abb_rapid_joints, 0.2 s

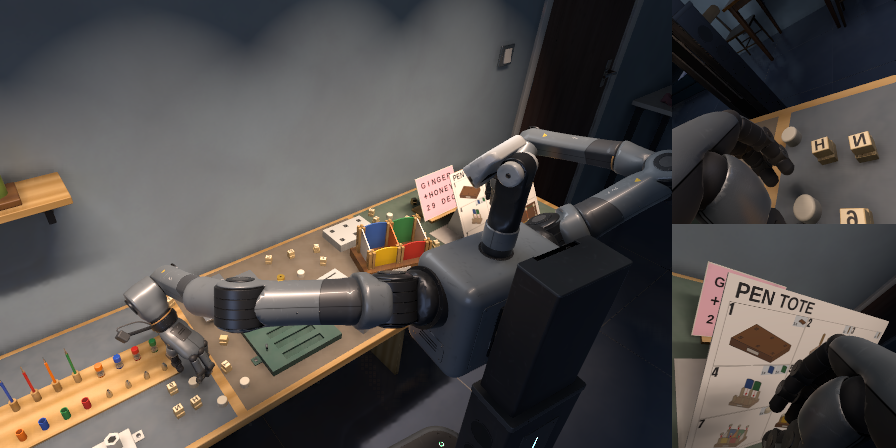R joints 57 133 -56 129 -92 59 -119, 419 -399 242, -1 0 -100, 82 -57 -1, 15, tips 17 31 124, 25 63 125, 6 62 125, -13 41 66. L joints 59 92 -87 72 126 -98 -155, 366 590 50, 0 0 -100, 77 64 0, 45, tips 17 -16 123, 26 -77 124, 6 -78 124, -13 -41 67. Torso joints 574. Base. Camera -445 654 1012, 71 -41 -57, -48 -88 2
T_ROB_R: MoveAbsJ [57.5,133.0,-56.1,128.6,-92.3,58.9,-119.4], vmax, fine, tool0;
T_ROB_R: g_MoveTo 15.0;
T_ROB_R: Set_thumb [17.1,31.2,123.9];
T_ROB_R: Set_index [24.9,62.9,125.0];
T_ROB_R: Set_middle [5.6,62.4,124.6];
T_ROB_R: Set_ring [-13.2,40.7,66.3];
T_ROB_L: MoveAbsJ [59.5,91.9,-87.3,71.8,126.2,-98.0,-154.9], vmax, fine, tool0;
T_ROB_L: g_MoveTo 45.0;
T_ROB_L: Set_thumb [16.6,-16.0,123.2];
T_ROB_L: Set_index [26.3,-77.4,124.3];
T_ROB_L: Set_middle [5.6,-77.5,124.4];
T_ROB_L: Set_ring [-13.1,-40.6,66.8];
Set_torso [574.4];
Set_base [0.0,0.0,0.0];

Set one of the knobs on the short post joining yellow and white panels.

T_ROB_R: MoveAbsJ [57.4,132.9,-56.1,128.6,-92.4,59.0,-119.3], vmax, fine, tool0;
T_ROB_R: g_MoveTo 15.2;
T_ROB_R: Set_thumb [17.0,31.3,123.9];
T_ROB_R: Set_index [25.2,63.2,124.7];
T_ROB_R: Set_middle [5.6,62.6,124.7];
T_ROB_R: Set_ring [-13.4,40.8,65.8];
T_ROB_L: MoveAbsJ [59.7,92.0,-87.6,72.0,126.2,-97.8,-154.8], vmax, fine, tool0;
T_ROB_L: g_MoveTo 44.8;
T_ROB_L: Set_thumb [16.7,-16.1,123.2];
T_ROB_L: Set_index [26.6,-77.4,124.3];
T_ROB_L: Set_middle [5.6,-77.2,124.4];
T_ROB_L: Set_ring [-13.3,-40.5,66.2];
Set_base [-0.2,0.0,0.0];
